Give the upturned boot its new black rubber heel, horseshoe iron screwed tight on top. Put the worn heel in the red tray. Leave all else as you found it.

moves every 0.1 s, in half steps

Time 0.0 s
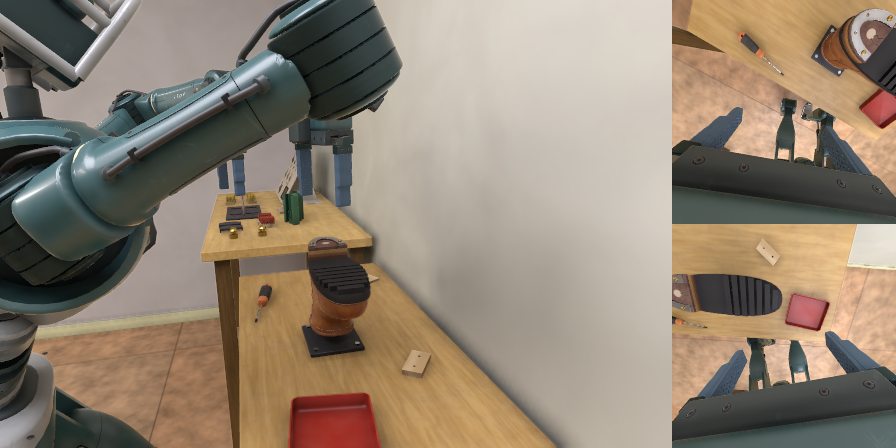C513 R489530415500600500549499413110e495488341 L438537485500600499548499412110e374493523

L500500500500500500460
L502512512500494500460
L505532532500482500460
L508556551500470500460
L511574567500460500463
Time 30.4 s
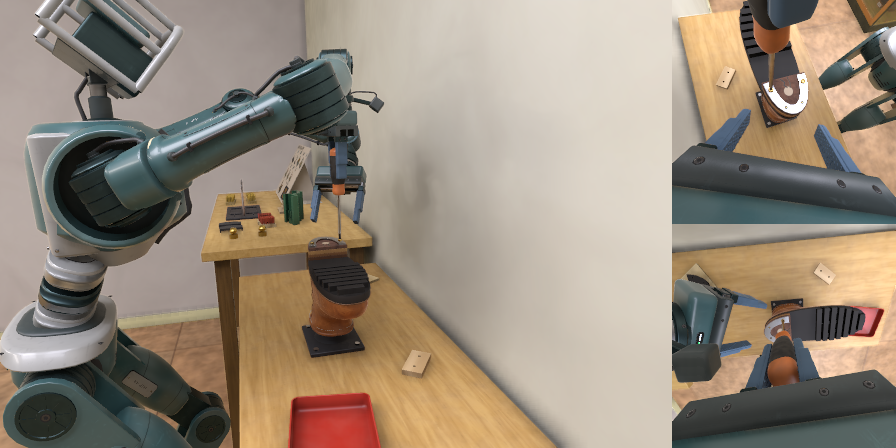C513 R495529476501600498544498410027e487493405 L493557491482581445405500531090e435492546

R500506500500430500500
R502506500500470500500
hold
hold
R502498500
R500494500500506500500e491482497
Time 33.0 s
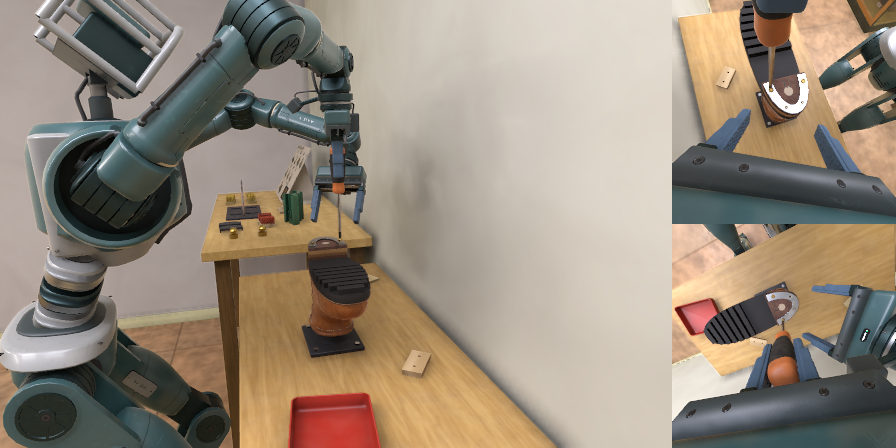C513 R495529476500600502506498600027e472469403 L493557491482581445405500531090e435492546

R500500502500616500500
R500502502500612500500e491492507
R500506500500594502500
R502510500500560502500e510510498
R500508500500492500500e523522490
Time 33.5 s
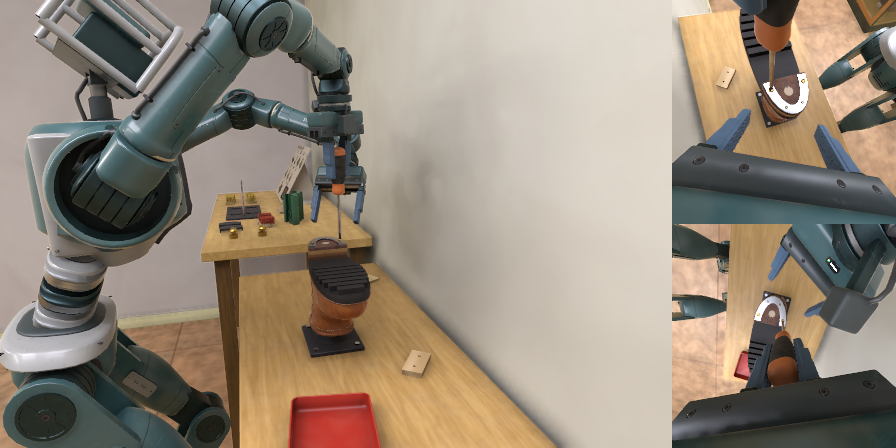C513 R495530476501600501580498561027e469467405 L493557491482581445405500531090e435492546

R500504500500428500500
R500504498500396500500
R500504498500388500500
R500504498500386500500
R502504498500386500500
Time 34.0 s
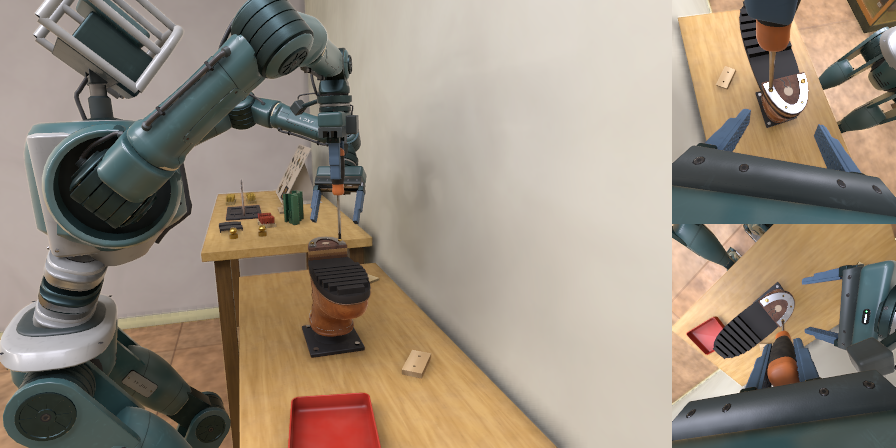C513 R495530476501600502510498599027e476474402 L493557491482581445405500531090e435492546

R502504498500386500500
R502504498500386500500e516524498
R502504498500386500500
R502504498500386500500e510516502
R502504498500386500500
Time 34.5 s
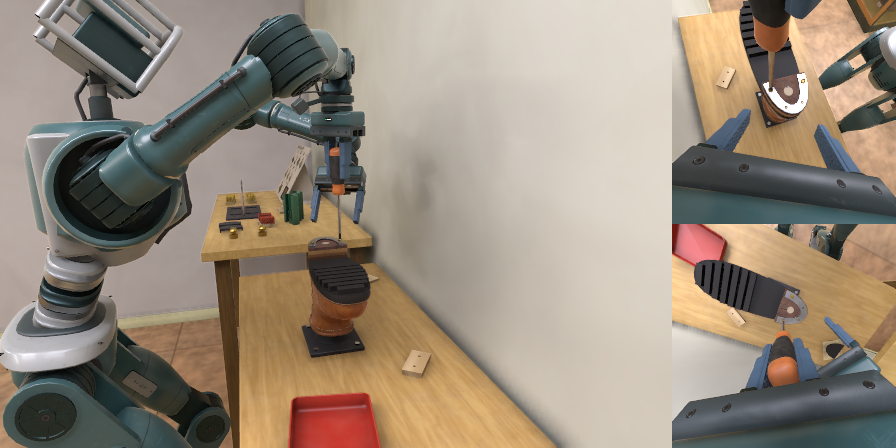C513 R495529476498600502422498562027e480480401 L493557491482581445405500531090e435492546

R500504498500386498500
R500504498500386498500
R502504500498386500500e513522506
R502504500498386500500
R502504500500386500500
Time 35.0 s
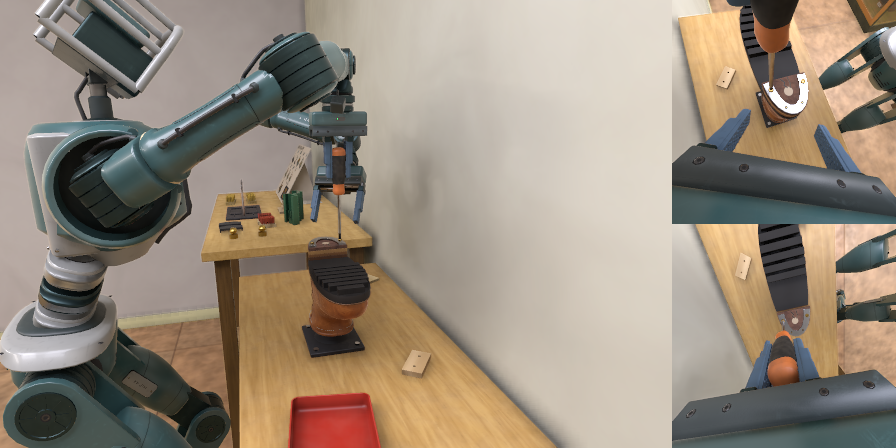C513 R495529476498600500405498467027e484486403 L493557491482581445405500531090e435491546

R502504498500386500500e509518503
R502504498500386500500
R502504500500386498500
R502504500500386498500
R502504500500386500500
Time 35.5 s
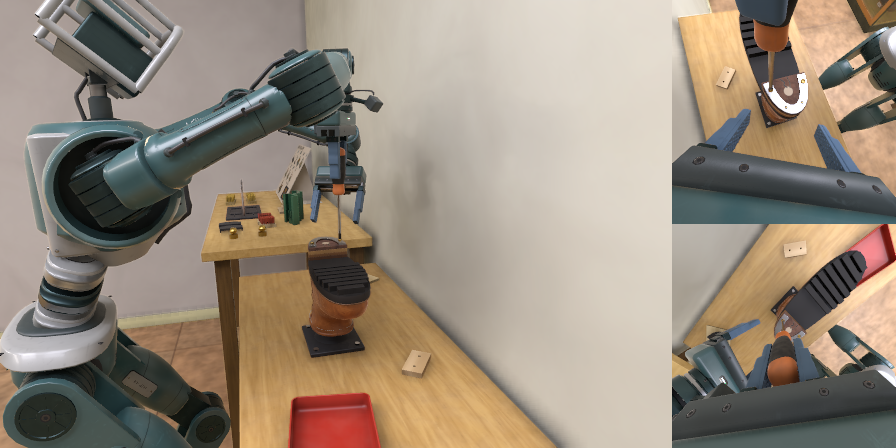C513 R495529476499600499477498403027e486491404 L493557491482581445405500531090e435492546

R502504500500388500500e507514503
R500504500500386498500
R500504500500392498500e500500498
R502504500500430500500e495490497
hold
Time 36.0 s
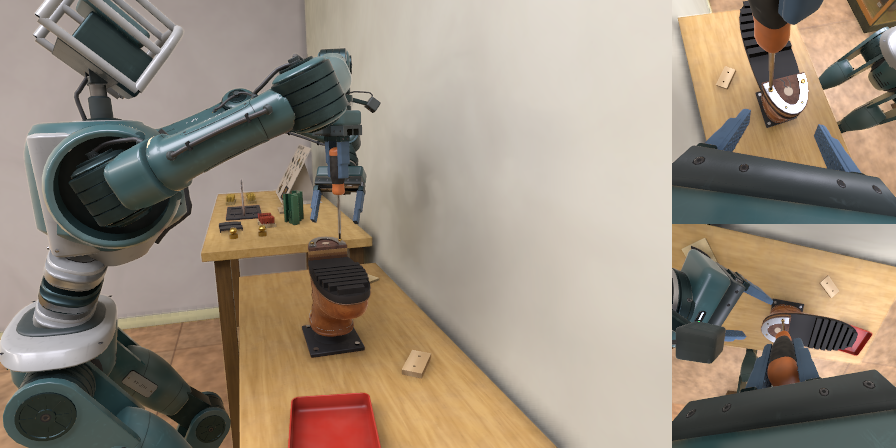C513 R495529476501600499560498420027e487492404 L493557491482581445405500531090e435492546

R500504500500494500500
hold
hold
R502498500
R502494500500506500500
